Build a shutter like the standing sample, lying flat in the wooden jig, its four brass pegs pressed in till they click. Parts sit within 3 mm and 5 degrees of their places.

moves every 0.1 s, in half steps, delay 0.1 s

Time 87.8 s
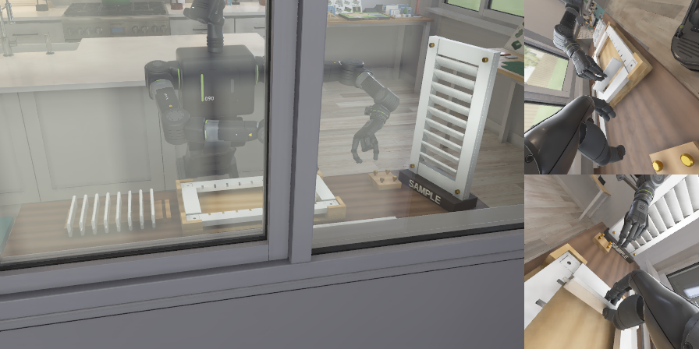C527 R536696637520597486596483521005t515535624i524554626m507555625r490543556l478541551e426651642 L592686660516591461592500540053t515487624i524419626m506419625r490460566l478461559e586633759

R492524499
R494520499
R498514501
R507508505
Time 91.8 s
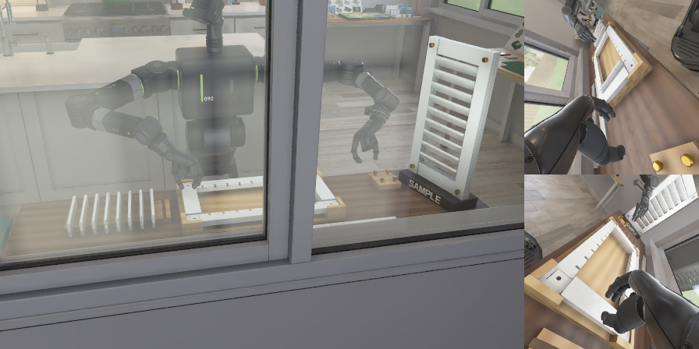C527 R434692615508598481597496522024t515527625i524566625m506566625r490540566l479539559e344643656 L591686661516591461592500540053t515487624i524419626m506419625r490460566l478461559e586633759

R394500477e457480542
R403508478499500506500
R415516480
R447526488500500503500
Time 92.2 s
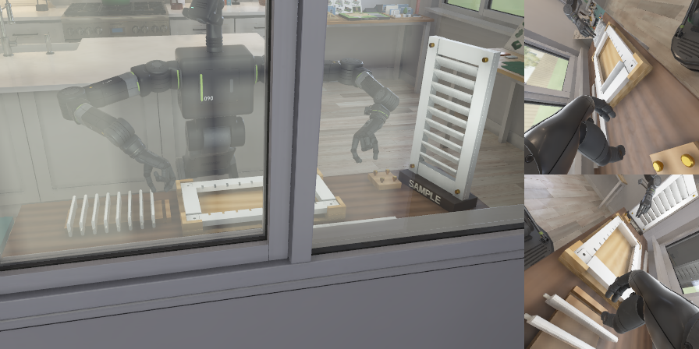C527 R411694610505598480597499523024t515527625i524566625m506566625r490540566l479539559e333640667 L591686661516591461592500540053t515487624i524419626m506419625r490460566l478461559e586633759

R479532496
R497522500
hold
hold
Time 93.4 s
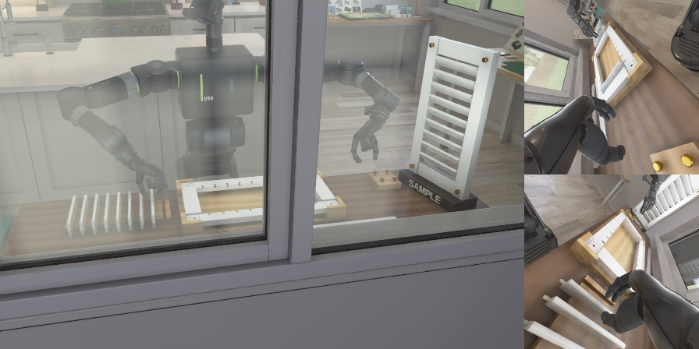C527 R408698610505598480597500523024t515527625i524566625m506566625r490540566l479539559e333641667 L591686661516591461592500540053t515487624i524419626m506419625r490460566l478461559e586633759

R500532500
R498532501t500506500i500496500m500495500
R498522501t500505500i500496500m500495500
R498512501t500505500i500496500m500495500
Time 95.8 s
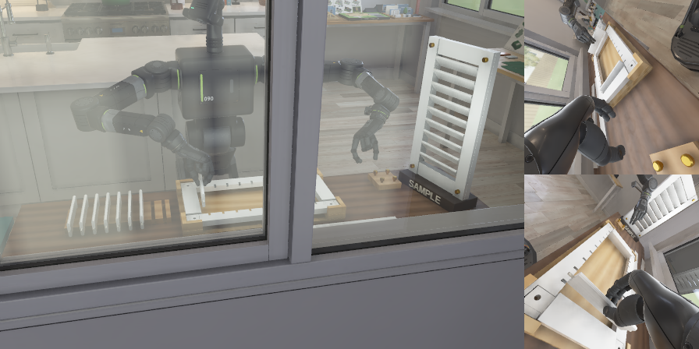C527 R451690619510598481597495523005t515538625i523558625m507557625r490542557l478542551e350644651 L591686660516591462592500540053t515487624i524419626m506419625r490460566l478461559e586633759

R604498525
R604500525501500494500
R604498525
R602498526501500494500
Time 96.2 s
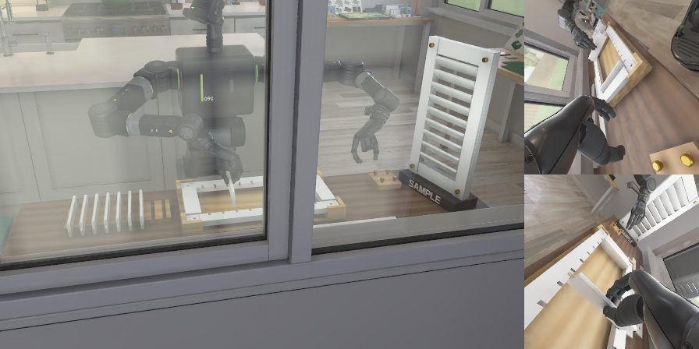C527 R477690624513598482597492523005t515538625i523558625m507557625r490543556l478542551e372646640 L591686660516591462592500540053t515487624i524419626m506419625r490460566l478461559e586633759

R602496526501500494500e591504479
R604498525501500494500e594502484
R604498525e597504490
R604498525499500496500e597506497
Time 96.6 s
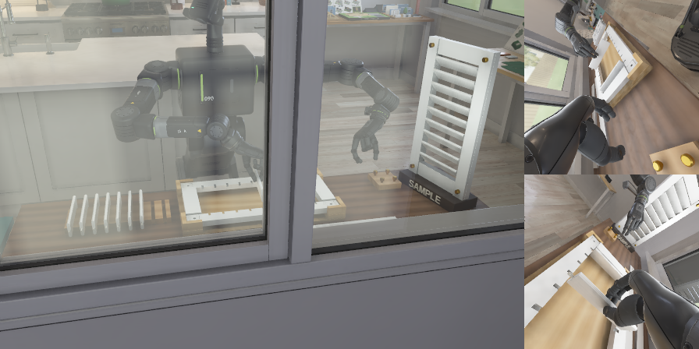C527 R497690628515597483597489523005t515538625i523558625m507557625r490543556l478542551e387647637 L591686660516591462592500540053t515487624i524419626m506419625r490460566l478461559e586633759

R601498524501500494500e595504504
R597498525501500494500
R589502521501500494500
R558514515499500496500
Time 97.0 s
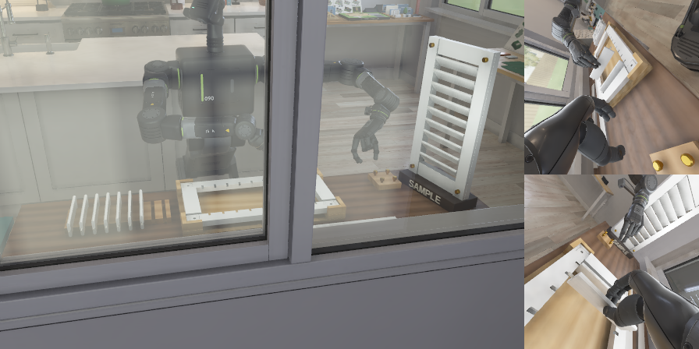C527 R519690633518597484596486523005t515538625i523558625m507557625r490543556l478542551e408648637 L592686660516591462592500540053t515487624i524419626m506419625r490460566l478461559e586633759

R526522507
R504518502t501517494m499489495
hold
R497498500
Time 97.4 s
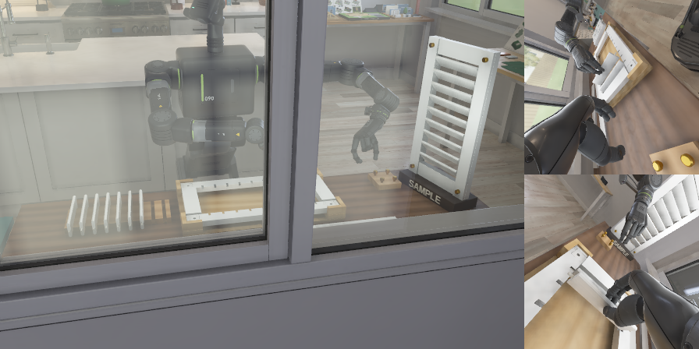C527 R526694634519597484596485523005t515537625i523558625m507557625r490543556l478542551e416651639 L591686660516591462592500540053t515487624i524419626m506419625r490460566l478461559e586633759

hold
R498498501499500498500
R493508501498494497500
R488518502498490494500
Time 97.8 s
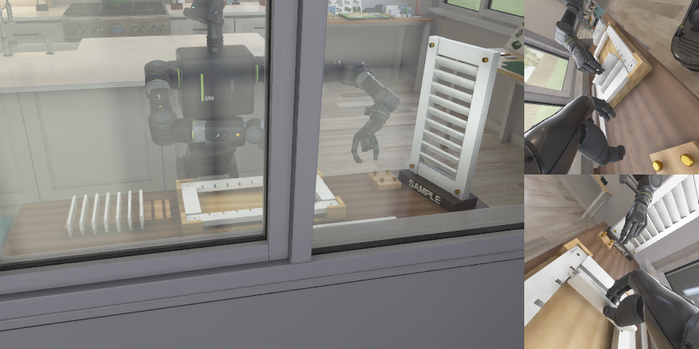C527 R525695634520596483596484525005t515537625i523558625m507557625r490543556l478542551e415651639 L592686660516591461592500540053t515487624i524419626m506419625r490460566l478461559e586633759

R487524500498492494500
R490526500
R496520501
R500514500
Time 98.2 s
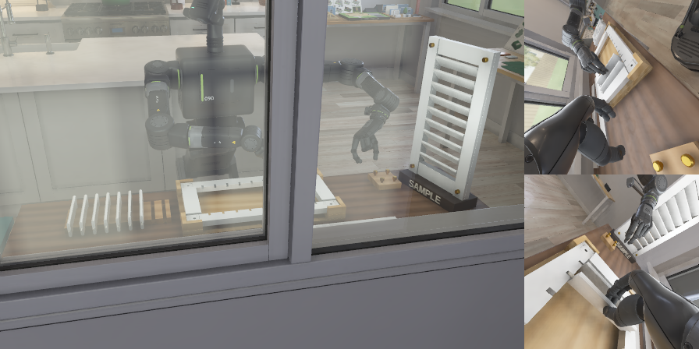C527 R524700634523596483594482528005t515537625i523558625m507557625r490543556l478542551e413655640 L591686660516591462592500540053t515487624i524419626m506419625r490460566l478461559e586633759

R505506503t500517494i499493498m498489494
R508508504
R508510504
R504504502
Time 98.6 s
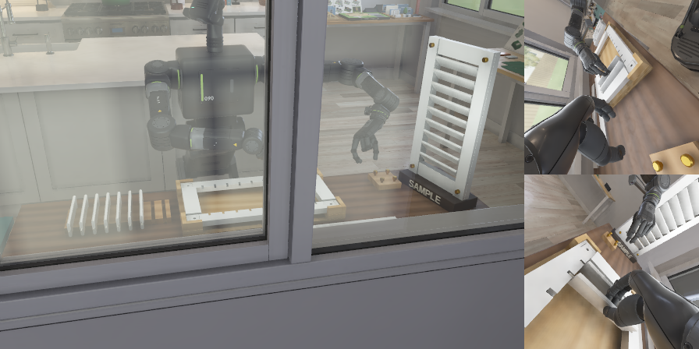C527 R526702635523596483594482528005t515537625i523557625m505556625r490543556l478542551e415656641 L591686660516591462592500540053t515487624i524419626m506419625r490460566l478461559e586633759

R498500501
R496502501
hold
hold
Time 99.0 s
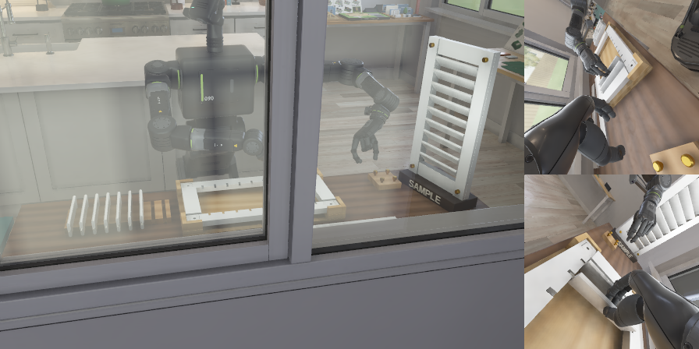C527 R525703634523596483594482528005t515537625i523557625m505556625r490543556l478542551e415657641 L591686660516591461592500540053t515487624i524419626m506419625r490460566l478461559e586633759

Rt500509497i500497499m500495498
R497498502t500501500i500500501m500499500
Rt500499500i500501500m500501500
R496496501t500499500i500501500m500502500
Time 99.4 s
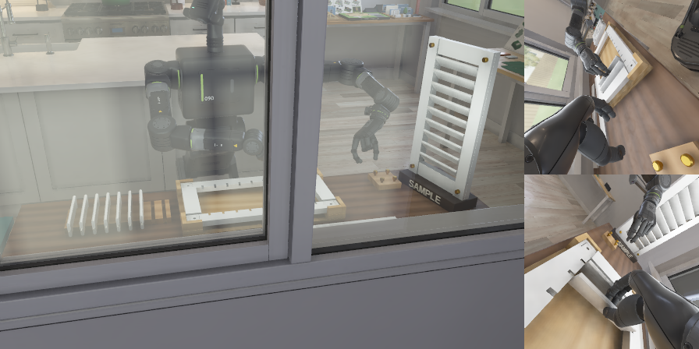C527 R525702635523596483594482528008t514535625i523558626m505557625r490543556l478542551e414657641 L591686660516591462592500540053t515487624i524419626m506419625r490460566l478461559e586633759

R494484502t500498499i500502499m500502499
R490468503t500498500i500503500m500503500e495478491
R480452498t500492500i500508500m500508500r500498503l500498502
R464450490500500503500t500494500i500506500m501506501r500497504l501497503
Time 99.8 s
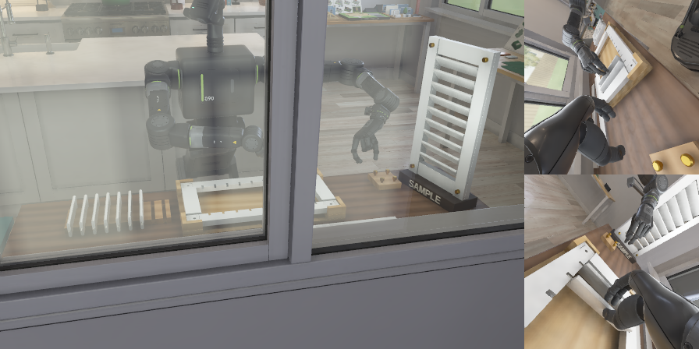C527 R523697634523596483594482528016t514532625i523563626m505562625r490543557l478541552e412653639 L592686660516591461592500540053t515487624i524419626m506419625r490460566l478461559e586633759

R435466483m501504500r500498507l501498505
R409484478500502503500
R396496478499502506500r500499503
R394498480t501500500r500500502l500500502e411490497
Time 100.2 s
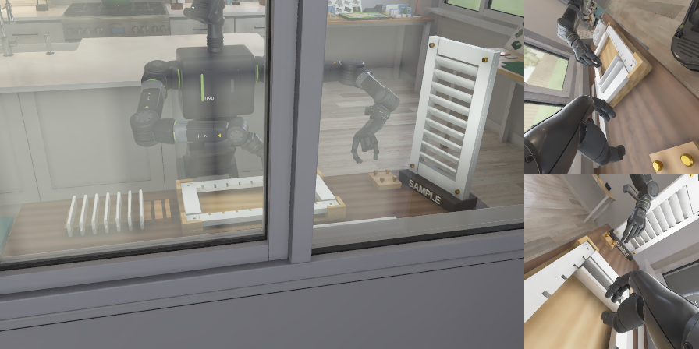C527 R506693630520596482595485527023t514528625i523566625m506566625r490540563l479539556e396651637 L591686660516591461592500540053t515487624i524419626m506419625r490460566l478461559e586633759

R396498478501500504500r500500502e410488503
R397498477499500506500r500500502l500500502e413490510
R397496477499502506500e413490516
R396498478501502504500r500500501l500500501e414490520
